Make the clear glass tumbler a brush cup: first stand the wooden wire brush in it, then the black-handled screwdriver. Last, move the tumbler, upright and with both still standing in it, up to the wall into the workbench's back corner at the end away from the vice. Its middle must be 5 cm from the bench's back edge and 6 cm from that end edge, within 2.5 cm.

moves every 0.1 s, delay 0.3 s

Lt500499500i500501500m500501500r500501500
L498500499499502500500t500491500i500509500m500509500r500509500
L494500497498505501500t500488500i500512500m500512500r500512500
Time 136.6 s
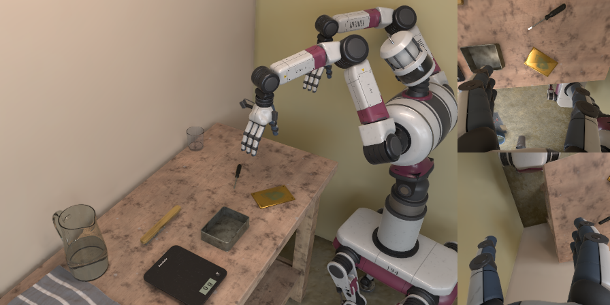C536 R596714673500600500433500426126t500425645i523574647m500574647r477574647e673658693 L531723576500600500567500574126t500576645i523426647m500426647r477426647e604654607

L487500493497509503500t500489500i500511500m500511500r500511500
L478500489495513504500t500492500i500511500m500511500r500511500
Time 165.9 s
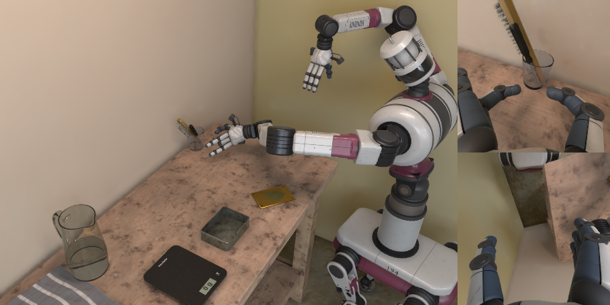C536 R596714673500600500433500426126t500425645i523574647m500574647r477574647e673658693 L485772656409532525525498597039t500529629i523398629m500473631r477398629e546718570

L500500500
hold
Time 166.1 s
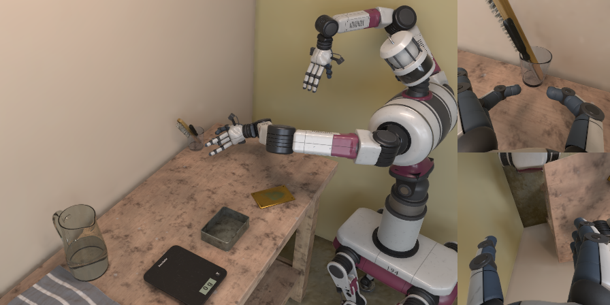C536 R596714673500600500433500426126t500425645i523574647m500574647r477574647e673658693 L485772656409534525526499596039t500529629i523398629m500473631r477398629e546718571

L500500500t500501503i500501501m500498502r500501502
Lt500510510i500508506m500489510r500508507
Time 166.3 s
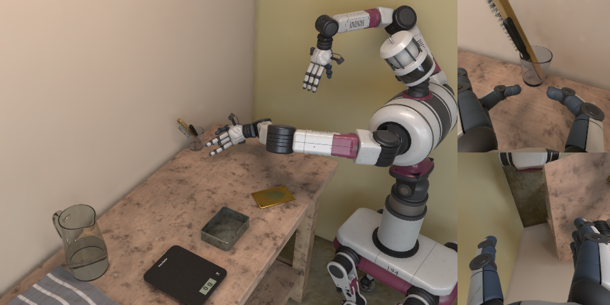C536 R596714673500600500433500426126t500425645i523574647m500574647r477574647e673658693 L485772656409534524526500597039t500529629i523398629m500473631r477398629e546718571

Lt500528517i500518512m500472516r500518513
Lt500538514i500522514m500465513r500523514
Lt500535506i500520511m500471505r500521511
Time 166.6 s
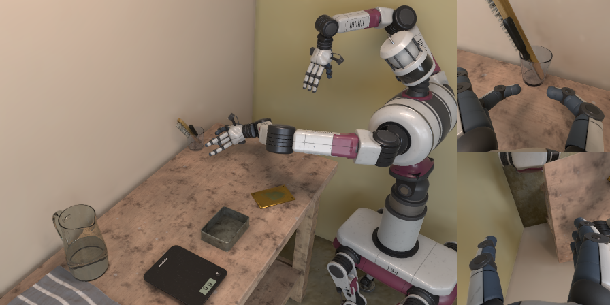C536 R596714673500600500433500426126t500425645i523574647m500574647r477574647e673658693 L485772656409534524526500597041t500530630i523398630m500471633r477398630e546718571

hold
Lt500511498m500490499
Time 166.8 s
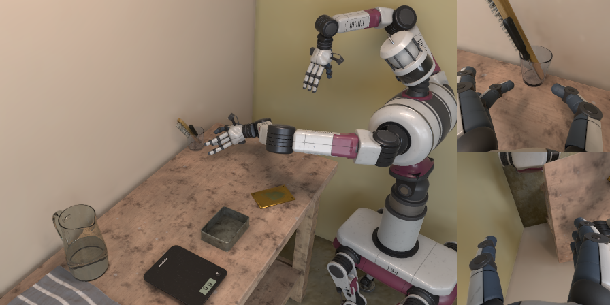C536 R596714673500600500433500426126t500425645i523574647m500574647r477574647e673658693 L485772656409534524526500597075t500546643i523410638m500453645r477409638e546718571

hold
hold
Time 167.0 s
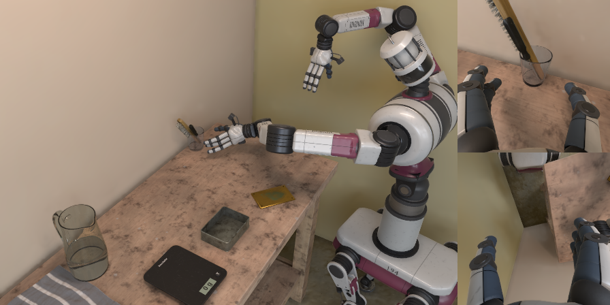C536 R596714673500600500433500426126t500425645i523574647m500574647r477574647e673658693 L485772656409534524526500597117t500569647i523422645m500434648r477422645e546718571

L499504500t500492500i500509500m500510500r500509500
L497508501t500488500i500513500m500512500r500513500
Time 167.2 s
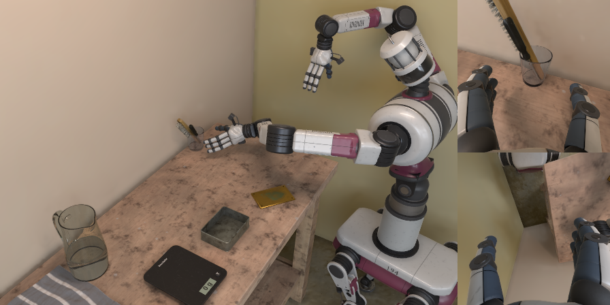C536 R596714673500600500433500426126t500425645i523574647m500574647r477574647e673658693 L485772656409534524526500597126t500574645i523425646m500428647r477425646e546718571

L490513503t500489500i500511500m500511500r500512500
L483514506t500492500i500511500m500510500r500511500
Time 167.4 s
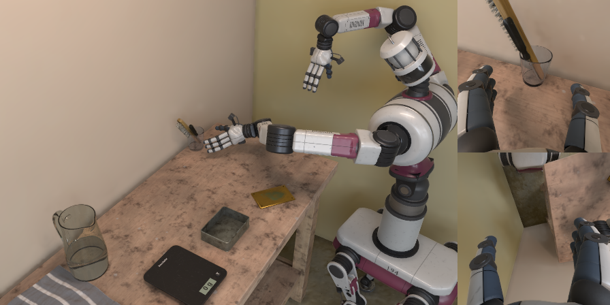C536 R596714673500600500433500426126t500425645i523574647m500574647r477574647e673658693 L485772656409534524526500597126t500573645i523428647m500429647r477428647e546718571

L475510508t500493500i500511500m500510500r500511500
L469505509t500494500i500504500m500504500r500505500e502511513
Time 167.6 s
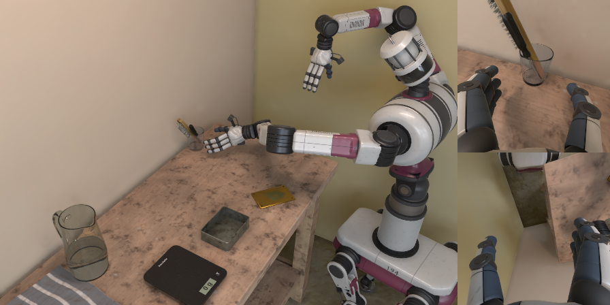C536 R596714673500600500433500426126t500425645i523574647m500574647r477574647e673658693 L484775657409534524526500597109t500565646i523437647m500438647r477438647e546720572

L469501508t500493499i500504500m500503500r500504500
L473501507t500498500i500501500m500499500r500501500
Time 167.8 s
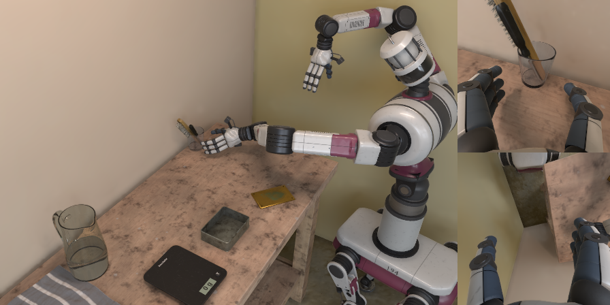C536 R596714673500600500433500426126t500425645i523574647m500574647r477574647e673658693 L480777658409534524526500597102t500562646i523442647m500442647r477442647e546721574

L481499506t500499500i500505500m500504500r500505500
L488500503t500500499i500502500m500502500r500501500
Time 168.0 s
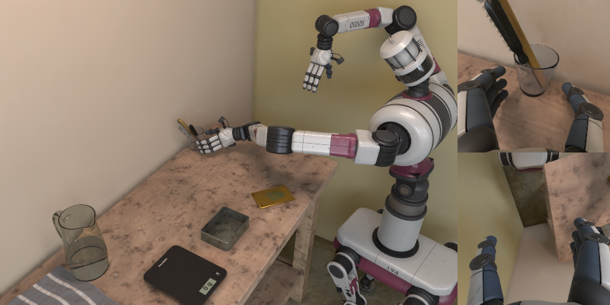C536 R596714673500600500433500426126t500425645i523574647m500574647r477574647e673658693 L473778660409535524526500597095t500558646i523445647m500446647r477446647e547723577

L494500501t500497500m500501500r500502500
Lt500487500i500505500m500505500r500506500
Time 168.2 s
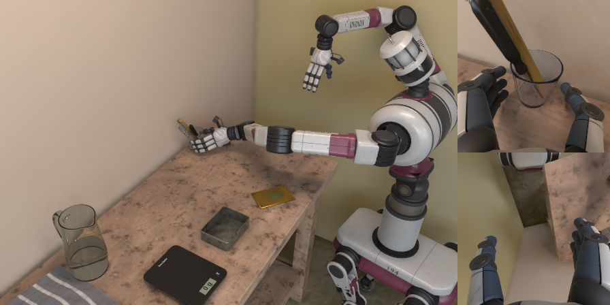C536 R596714673500600500433500426126t500425645i523574647m500574647r477574647e673658693 L467778661409534524526500597093t500557646i523447647m500446647r477448647e548725581

Lt500498500i500501500m500500499r500501500
Lt500492500i500504500m500504500r500503500
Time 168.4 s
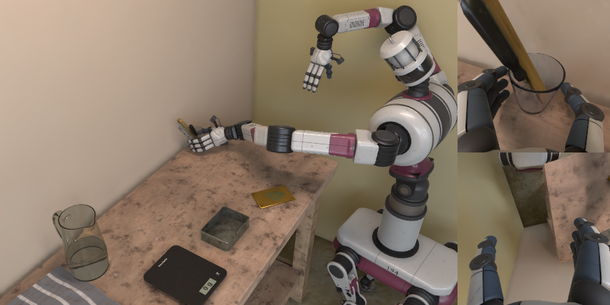C536 R596714673500600500433500426126t500425645i523574647m500574647r477574647e673658693 L466778662409534524526500597091t500556645i523449647m500448647r477449647e548725581

Lt500503499i500498500m500498500r500496500
Lt500495499i500508500m500508500r500509500
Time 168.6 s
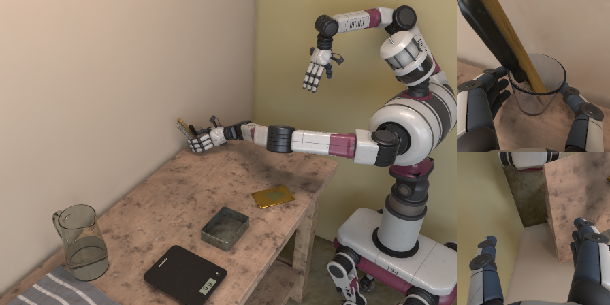C536 R596714673500600500433500426126t500425645i523574647m500574647r477574647e673658693 L466778662409534524526500597083t500551646i523451647m500450647r477452647e548725581

Lt500491500i500512500m500511500r500512500
Lt500489500m500511500
Lt500491500i500512500m500512500r500512500
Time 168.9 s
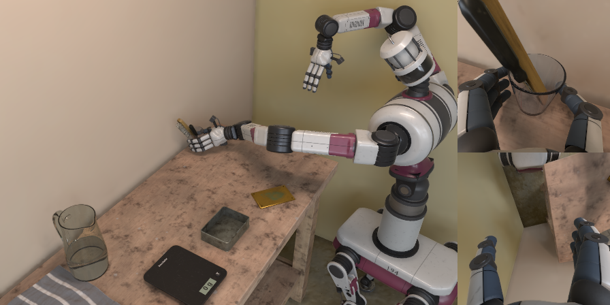C536 R596714673500600500433500426126t500425645i523574647m500574647r477574647e673658693 L466778662409534524526500597082t500550645i523451647m500450647r477451647e548725581

Lt500505500i500500499m500512500r500500499
Lt500499500i500501500m500501500r500501500
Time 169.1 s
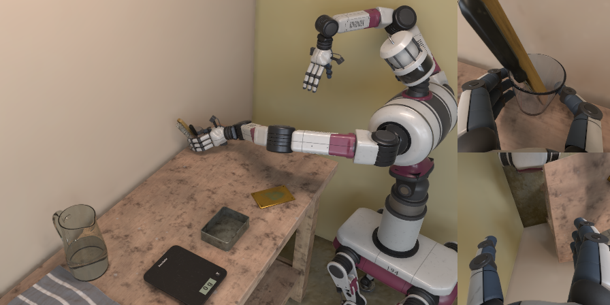C536 R596714673500600500433500426126t500425645i523574647m500574647r477574647e673658693 L466778662409534524526500597070t500545645i523459647m500458647r477460647e548725581

Lt500488499i500504499m500502499r500504499
Lt500477497i500510499m500505499r500510499
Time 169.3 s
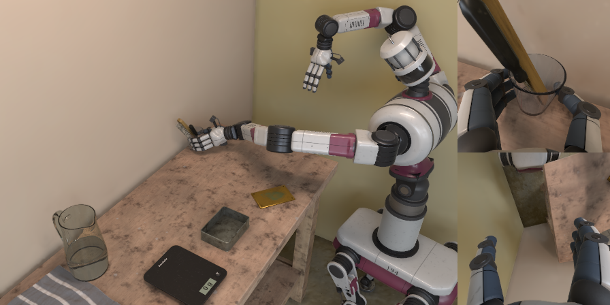C536 R596714673500600500433500426126t500425645i523574647m500574647r477574647e673658693 L466778662409534524526500597065t500546645i523462647m500463647r477463647e548725581

Lt500478497m500508499r500510499
Lt500477496i500514498m500512498r500514498
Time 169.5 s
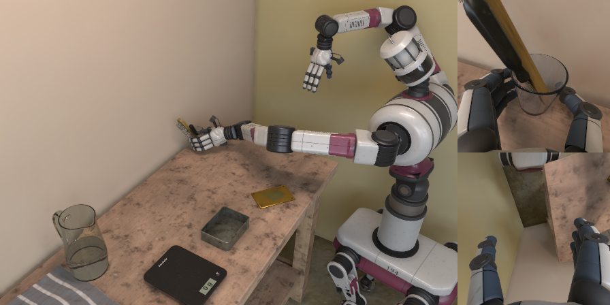C536 R596714673500600500433500426126t500425645i523574647m500574647r477574647e673658693 L466778662409534524526500597066t500546645i523462647m500462647r477463646e548725581

Lm500513498r500515498
Li500514498
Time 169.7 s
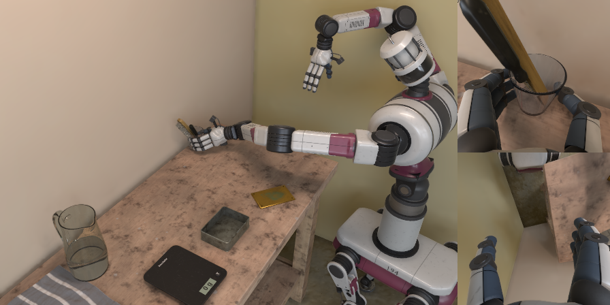C536 R596714673500600500433500426126t500425645i523574647m500574647r477574647e673658693 L466778662409534524526500597063t500544645i523463647m500462647r477464646e548725581

hold
L500499500
L500497500
L500494501
L502487504
L506482507500501500500
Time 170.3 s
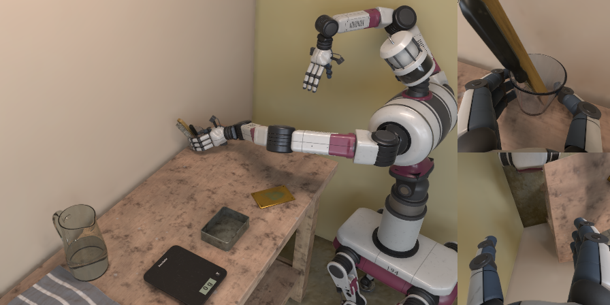C536 R596714673500600500433500426126t500425645i523574647m500574647r477574647e673658693 L466778662409535524526500597063t500544645i523463647m500462647r477464647e548725581

L511481514
L515484520500502500500
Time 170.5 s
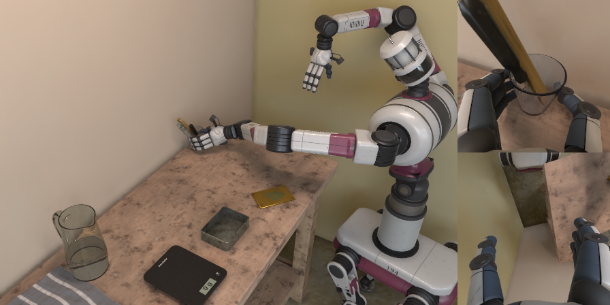C536 R596714673500600500433500426126t500425645i523574647m500574647r477574647e673658693 L466777662409535524526500597063t500544645i523463647m500462647r477464647e548724581

L521490529500502500500
L525494535500502501500
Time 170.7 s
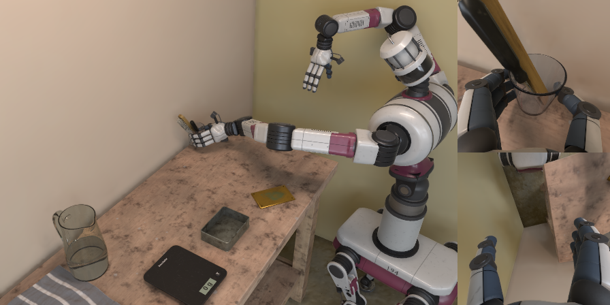C536 R596714673500600500433500426126t500425645i523574647m500574647r477574647e673658693 L467773664410535525527500596063t500544645i523463647m500462647r477464647e548722581

L528498538500502501500
L528501538500503500500
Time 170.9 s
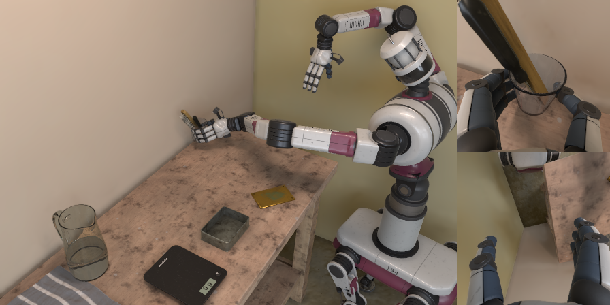C536 R596714673500600500433500426126t500425645i523574647m500574647r477574647e673658693 L472770670410535527528500596063t500544645i523463647m500462647r477464647e549720585

L526503536
L524505533500502500500
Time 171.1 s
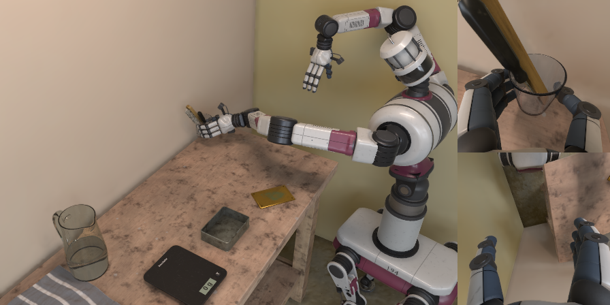C536 R596714673500600500433500426126t500425645i523574647m500574647r477574647e673658693 L478769678410534528530500595063t500544645i523463647m500462647r477464647e551720591

L521508528500503500500
L516509521
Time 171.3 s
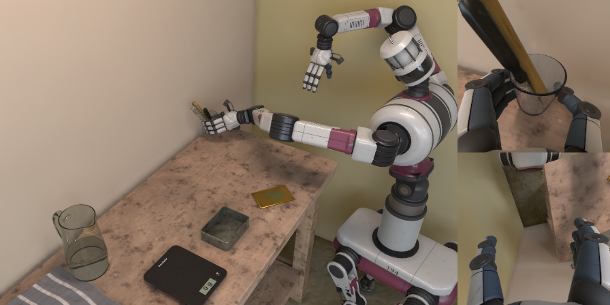C536 R596714673500600500433500426126t500425645i523574647m500574647r477574647e673658693 L482770684411534529531500595063t500544645i523463647m500462647r477464647e552720594

L510507514
L507504509500501500500
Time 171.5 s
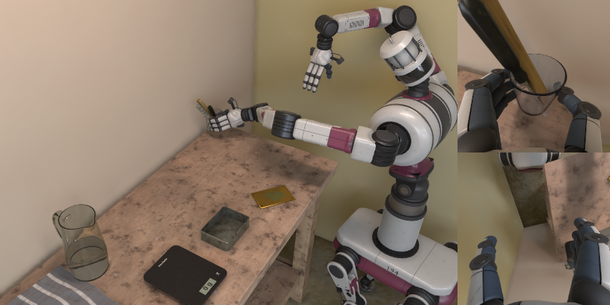C536 R596714673500600500433500426126t500425645i523574647m500574647r477574647e673658693 L487771691411534530532500595063t500544645i523463647m500463647r477464647e554722600

hold
L502500501
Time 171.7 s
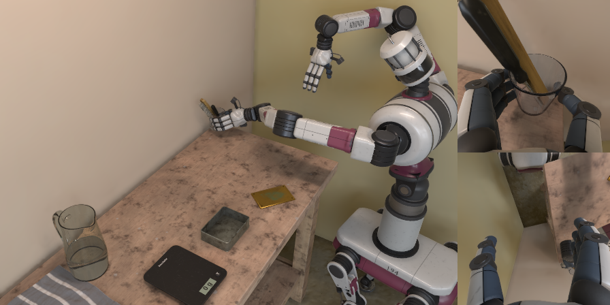C536 R596714673500600500433500426126t500425645i523574647m500574647r477574647e673658693 L490773695412534532534500594063t500544645i523463647m500463647r477464647e557724605

hold
hold
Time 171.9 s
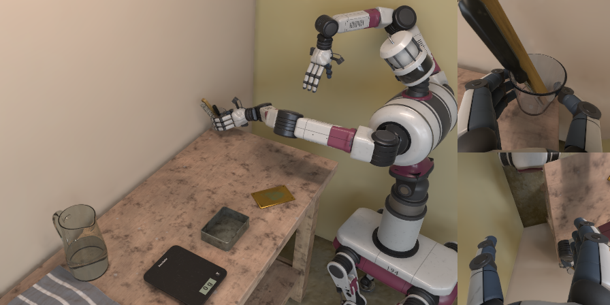C536 R596714673500600500433500426126t500425645i523574647m500574647r477574647e673658693 L490774696412535532534500594063t500544645i523463647m500463647r477464647e557724605

hold
L500504500
L500509500
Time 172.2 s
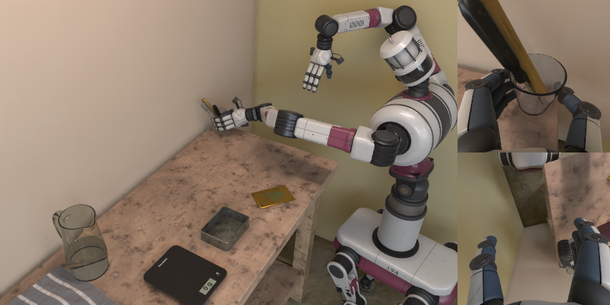C536 R596714673500600500433500426126t500425645i523574647m500574647r477574647e673658693 L491774697412535532534500594063t500544645i523463647m500463647r477464647e557724605

L500510500
L500505500
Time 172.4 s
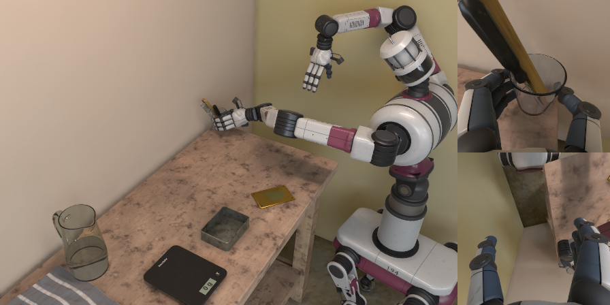C536 R596714673500600500433500426126t500425645i523574647m500574647r477574647e673658693 L491774697412535532534500594063t500544645i523463647m500463647r477464647e557724605

L500502499
hold
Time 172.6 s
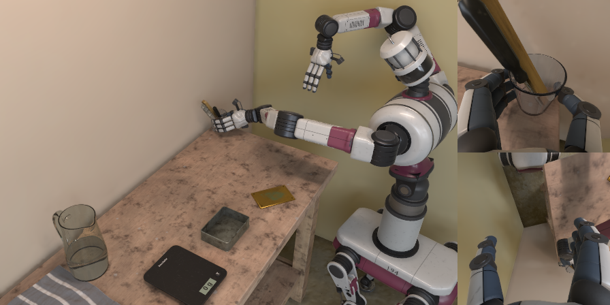C536 R596714673500600500433500426126t500425645i523574647m500574647r477574647e673658693 L491777697412535532534500594063t500544645i523463647m500463647r477464647e558725606

hold
hold
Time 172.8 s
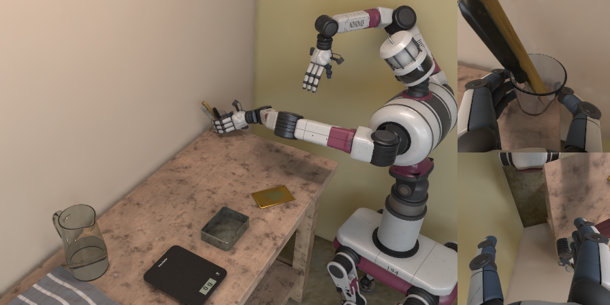C536 R596714673500600500433500426126t500425645i523574647m500574647r477574647e673658693 L491778697412535532534500594063t500544645i523463647m500463647r477464647e558726606

L500501500t500488499i500507499m500506499r500507499
Lt500499500i500501500m500501500r500501500
L501501500t500501500i500498500m500498500r500498500
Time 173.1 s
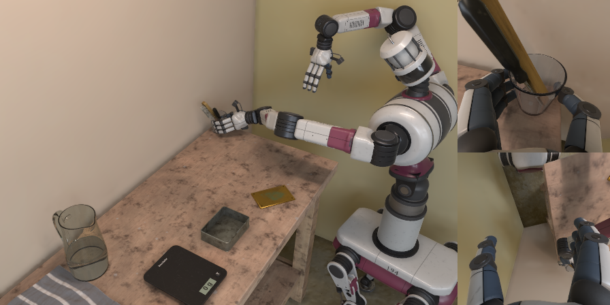C536 R596714673500600500433500426126t500425645i523574647m500574647r477574647e673658693 L490778696412535532534500594063t500544645i523463647m500463647r477464647e558726606

Lt500502500i500497500m500497500r500497500
Lt500503500i500496500m500496500r500496500
